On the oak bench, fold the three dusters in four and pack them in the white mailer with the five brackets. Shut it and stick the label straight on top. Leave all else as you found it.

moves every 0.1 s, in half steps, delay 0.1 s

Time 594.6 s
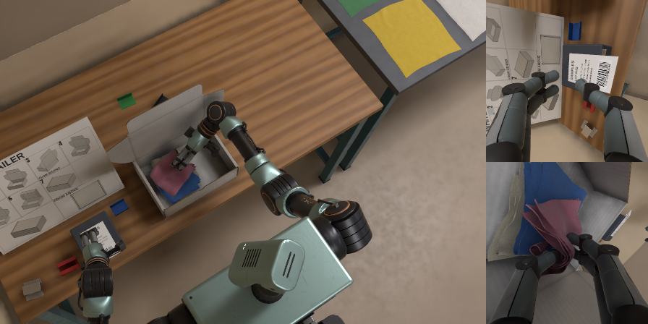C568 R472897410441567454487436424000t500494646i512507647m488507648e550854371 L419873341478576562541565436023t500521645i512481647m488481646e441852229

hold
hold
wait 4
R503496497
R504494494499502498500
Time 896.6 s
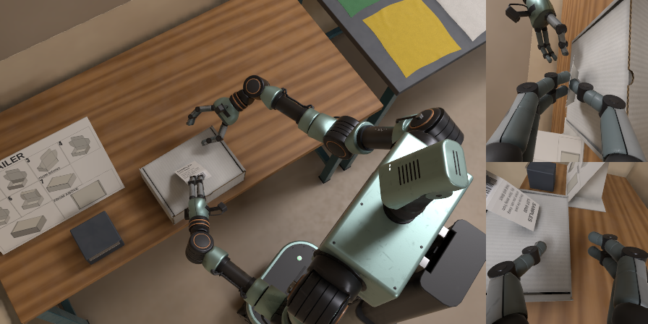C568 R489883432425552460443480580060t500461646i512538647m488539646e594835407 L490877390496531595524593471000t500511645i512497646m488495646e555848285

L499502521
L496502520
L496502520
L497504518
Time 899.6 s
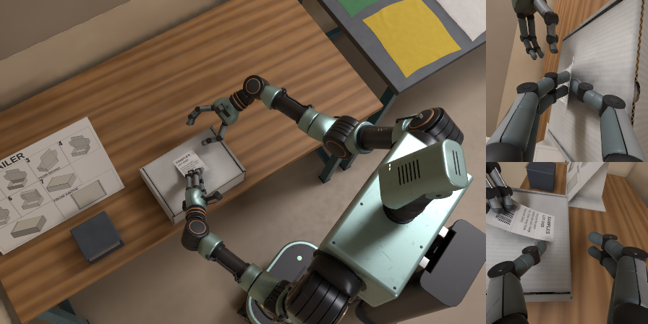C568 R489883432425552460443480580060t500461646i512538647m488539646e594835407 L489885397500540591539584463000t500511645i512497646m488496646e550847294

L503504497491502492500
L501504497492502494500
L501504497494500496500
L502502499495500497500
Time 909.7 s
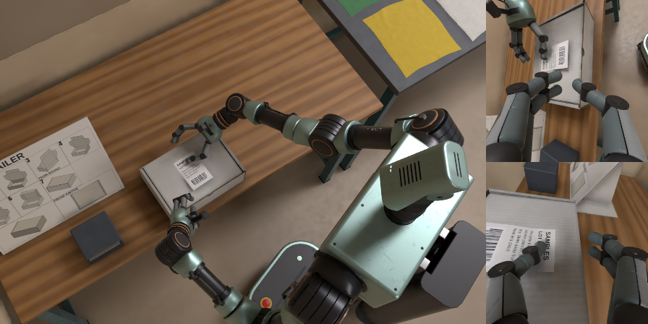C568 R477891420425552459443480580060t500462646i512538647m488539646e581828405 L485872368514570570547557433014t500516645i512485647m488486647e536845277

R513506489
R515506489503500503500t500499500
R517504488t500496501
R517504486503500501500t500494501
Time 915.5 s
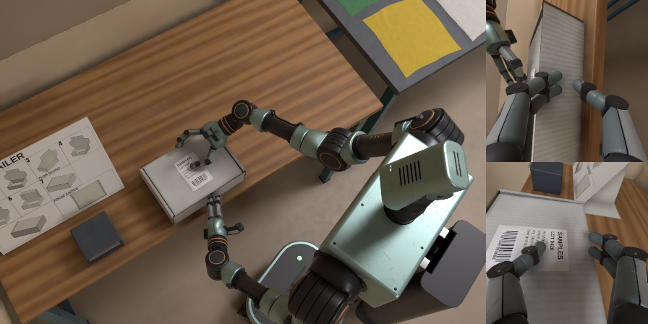C568 R480891416424551460444478580061t500461645i512538647m488539646e588835398 L504904380498540592527588462014t500516645i512485647m488486647e562847282

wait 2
R506506498503500501500
R506508498
R508508498
R511508494500500500500
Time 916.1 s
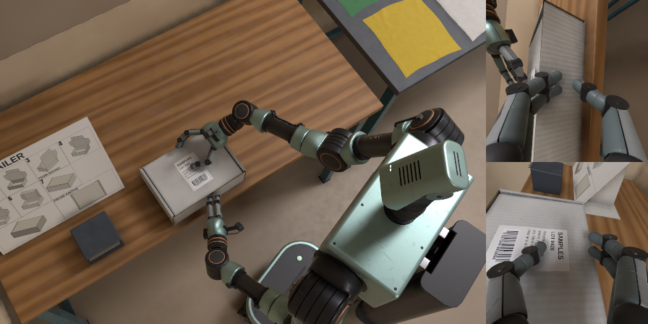C568 R480891416423550460444478580060t500462645i512538647m488539646e588835398 L504904380498540592527588462014t500516645i512485647m488486647e562848282

R512508492
R515506489500498500500t500495501
R517506486 Lm500499500
R517508486501498502500t500494501
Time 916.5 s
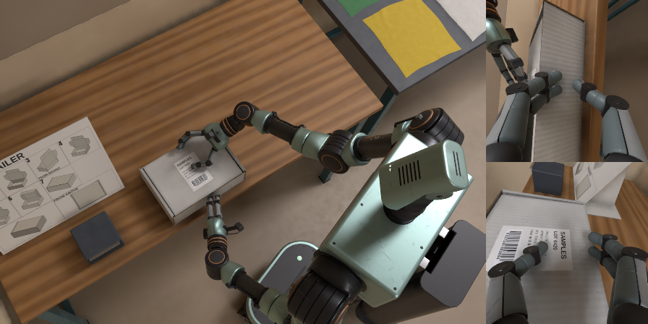C568 R482891414423550460444478580058t500464645i512538647m488539646e590836397 L504904380498540592527588462014t500516645i512485647m488486647e562847282

R515508487t500494501
R515506487500498500500
R514508485498498501500t500493500
R514508485
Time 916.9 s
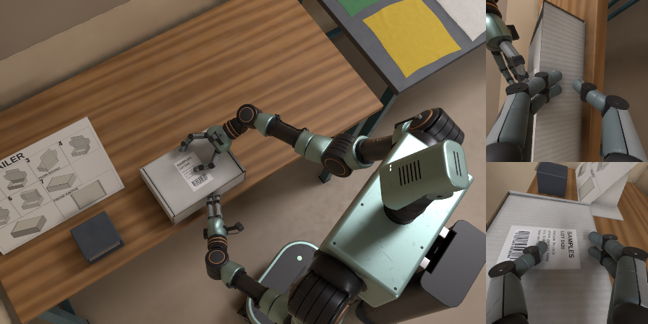C568 R484891412423548459444478580059t500463646i512538647m488539646e593838394 L504904380498540592527588462014t500516645i512485647m488485646e562847282

R514508485t500493500
R514506485500500500500
R514506485t500493501
R514508485501498502500t500493501
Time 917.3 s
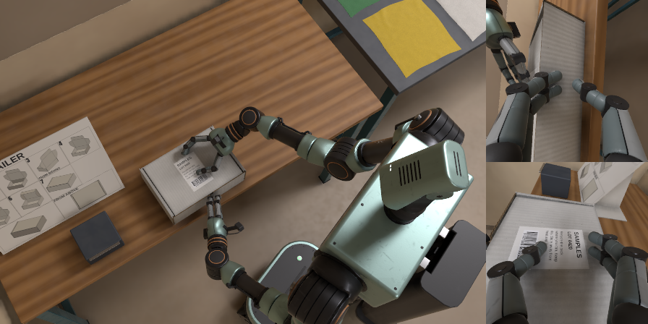C568 R486892409422547458444479580060t500462645i512538647m488539646e595840392 L504904380498540592527588462014t500516645i512485647m488485646e562848282

R514508485501498502500
R514508485 Lm500499501
R514506485500500500500
R513508487
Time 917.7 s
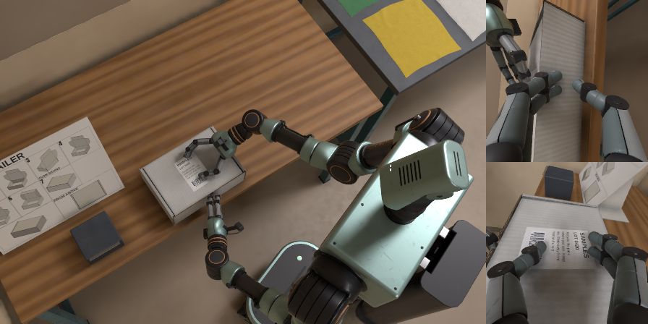C568 R487892407422546458444478580060t500461645i512538647m488539646e596841390 L504904380498540592527588462014t500516645i512485647m488485646e562847282

R510506491501498502500
R508506491t500494500
R508508493
Lm500498500
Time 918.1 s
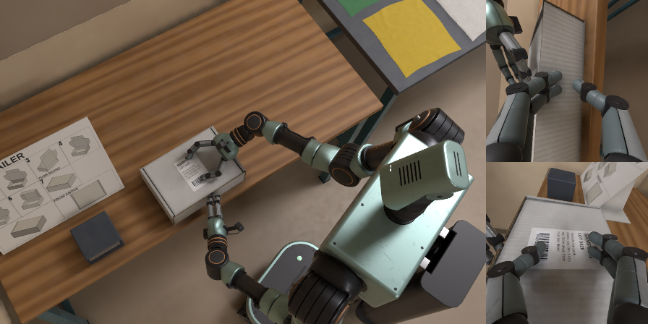C568 R489892406422545457444478580061t500461646i512538647m488539646e598842389 L504904380498540592527588462014t500516645i512485647m488485647e562847282

Rt500494500
R505506496
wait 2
R505504496499500498500
R505502496
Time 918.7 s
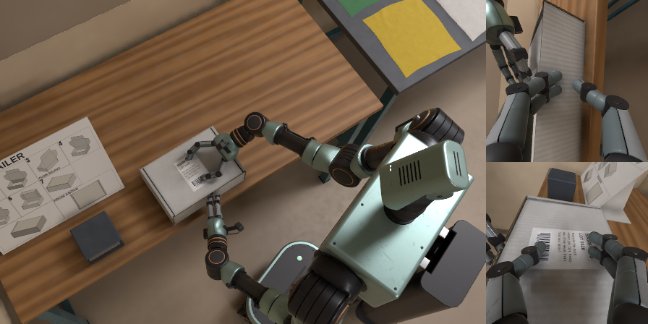C568 R489892406422545457444479580061t500461645i512538647m488539646e598842389 L504904380498540592527588462014t500516645i512485647m488485646e562848282

R501498497499500496500
R499494498498500494500t500496501
R496492499496500493500t500498501 Lm500498501
R494492500493500492500t500503500
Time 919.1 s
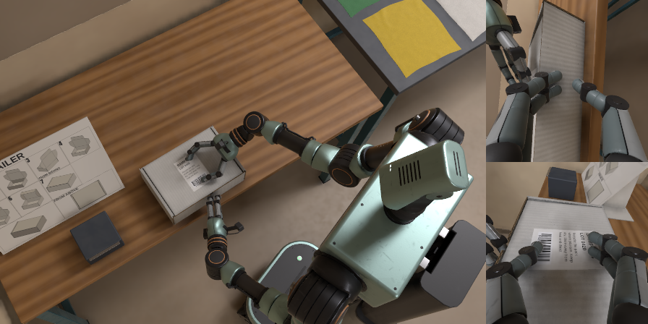C568 R489891405423547456443482580066t500456646i512538647m488539646e597841389 L504904380498540592527588462014t500516645i512485647m488485646e562848282

R494494500491500490500t500505500
R494496502488500489500
R494498502488500489500
R496500501491500492500
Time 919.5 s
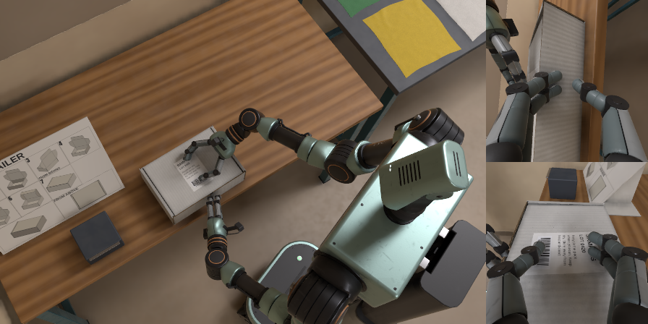C568 R487891406427549453442492581061t500460646i512538647m488539646e594840391 L504904380498540592527588462014t500516645i512485647m488485647e562848282

R500502500494500494500
R500502500495500497500
R502502499497500499500
hold
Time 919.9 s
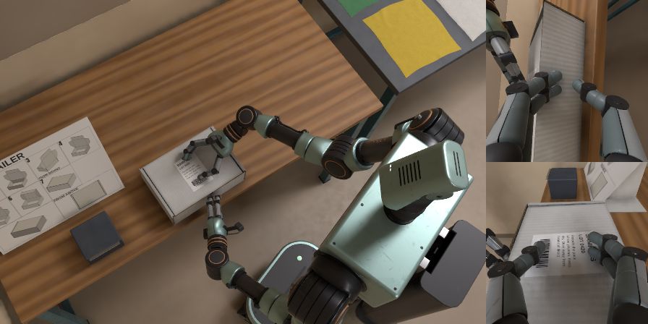C568 R486891406428549450442498582061t500460646i512538647m488538646e592838393 L504904380498540592527588462014t500516645i512485647m488485647e562847282

hold
hold
R501504497m500500501
R501506497
R501508497
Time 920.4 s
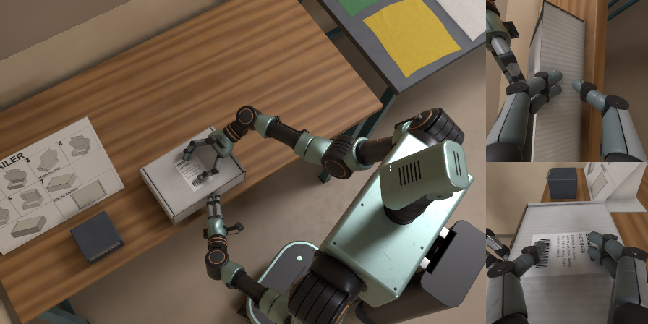C568 R486891406428549450442498582061t500460646i512538647m488538646e592838394 L504904380498540592527588462014t500516645i512485647m488485647e562847282

hold
R503508497
hold
hold
R503510497
hold
R503508497m500501501
hold
Rm500502501
R503510497 Lm500499500
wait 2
R503506497
R503502497
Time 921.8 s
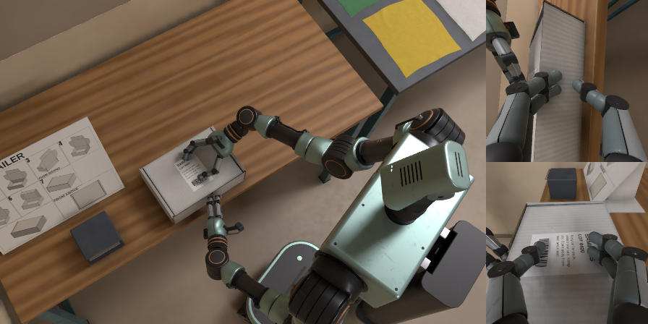C568 R486891406428548451442497582060t500460646i512538647m488537647e592838394 L504904380498540592527588462014t500516645i512485647m488485647e562848282

R504496499496498495500m500503501
R504488499m500503500
R507478502499500496500m500502500
R510474505501500496500m500499500
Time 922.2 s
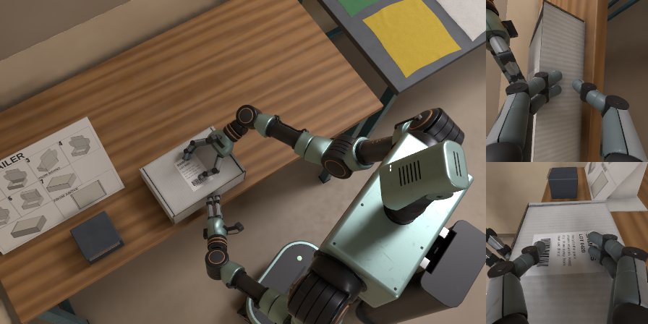C568 R487890406429549450442499581061t500460646i512538647m488539647e592838394 L504904380498540592527588462014t500516645i512485647m488485646e562848282

R515474508503500495500m500498500
R516476510503500497500
R516480511
R517484513501500497500
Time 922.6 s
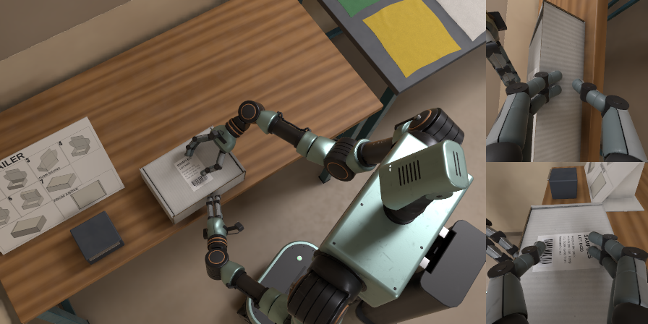C568 R489885408430552451442500581061t500460646i512538647m488539647e595840392 L504904380498540592527588462014t500516645i512485647m488485646e562848282

R514488510
R508492506
R505496503
hold
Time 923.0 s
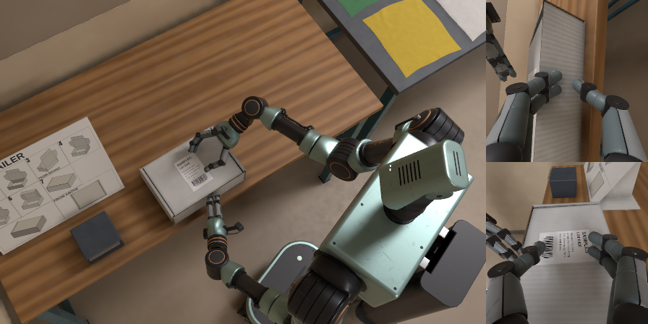C568 R491883410431553451442500582061t500460646i512538647m488538647e596840393 L504904380498540592527588462014t500516645i512485647m488485646e562847282

R502498499
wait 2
R504496501502498499500t500492500i500509500m500508500 L501500502
R509492501504498499500t500485500i500515500m500515500 Lm500499501
R518484505505498496500 L499498503
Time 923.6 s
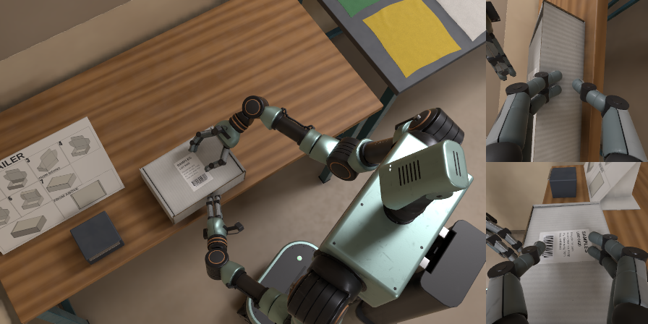C568 R492883410431554451442500581063t500459646i512539647m488540647e596840393 L504905380498540592527588462014t500516645i512485647m488485646e562848282

R525480506505498496500m500508499 L497498505
R530474509507496496500 L496498508
R535472510509496495500 L496498508
R537468509508496493500 L496498506
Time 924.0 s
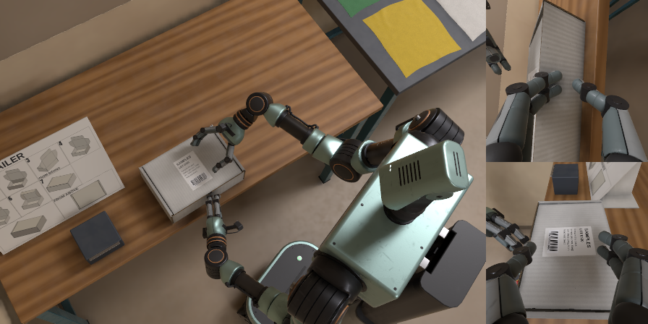C568 R497879412434558452440498580090t500446646i512552647m488552647e600842392 L503904381498540592527588462014t500516645i512485647m488485647e561848283

R537470509508496493500 L496498506
R535470510508494493500 L496498508
R535472510508494493500 L496498508
R537470509509494495500 L496498508
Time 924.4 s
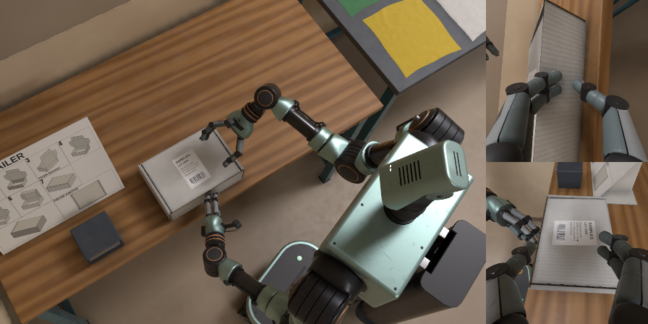C568 R505873414439564454437496578090t500446646i512552647m488553647e604843393 L502904383498540592527588462014t500516645i512485647m488485647e560848284

R537470511509496495500 L496498506m500498500
R537470509510496492500 L496498506
R535470510510496492500 L496498506
R535470510508494493500 L496498506
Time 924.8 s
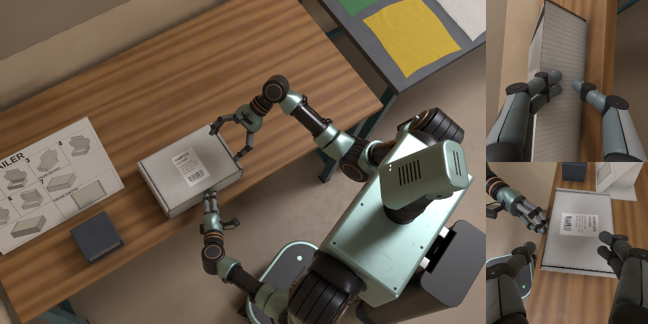C568 R511868416443569457435493576090t500446646i512552647m488553647e606844393 L501904384498540592527588462014t500516645i512485647m488486646e559848285

R535472510509494495500 L496498506
R530472509507496496500 L496498508
R528476508507498496500 L497498505
R521482506505498496500 L499498503m500497501
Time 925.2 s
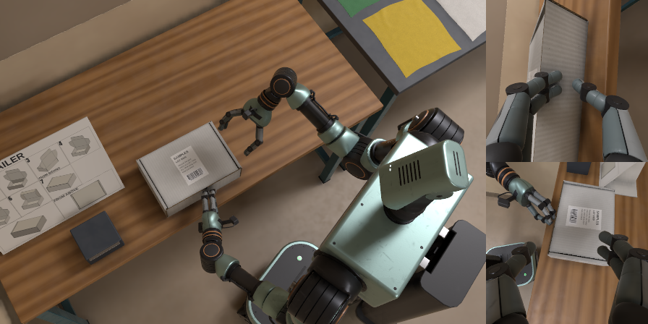C568 R519861418447575460432491573090t500446646i512552647m488553647e609844396 L500904385498540592527588462014t500516645i512485647m488485646e558848286

R513490502503498497500
R506494500
hold
hold
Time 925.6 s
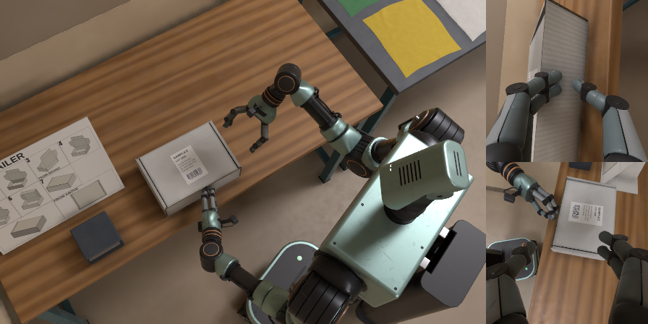C568 R521860419449577461431491572090t500446646i512552647m488553647e610844397 L500904386498540592527588462014t500516645i512485647m488485646e558848286

Lm500498501
L501498497t500508500i500492500m500489501
L506496492t500516500i500484500m500478500
L510492480t500523500i500476500m500467499
L514486466t500526500i500473500m500461497
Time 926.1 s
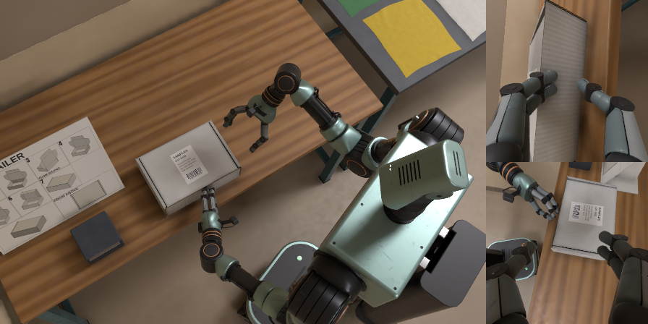C568 R521860419449577461431491572090t500446646i512552647m488553647e610844397 L501904384498540591527588462035t500527646i512475647m488474647e558848286

L513480456497500499500t500524500i500475500m500462495
L508472453489496493500m500487499
L500462454483492487500m500502501
L494454458482490485500m500509503
